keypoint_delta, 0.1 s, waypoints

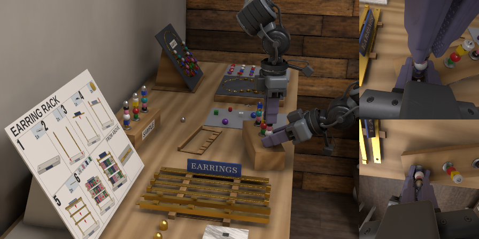R 246 516 1347, 0 100 0, -12 0 99, 15. L 247 580 1347, -80 50 33, 39 0 92, 26. Base. Camera 655, 0 36 93, 100 -1 0

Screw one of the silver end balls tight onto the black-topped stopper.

R500501500502500491499500509 L500500501490500476510500523 B500500500
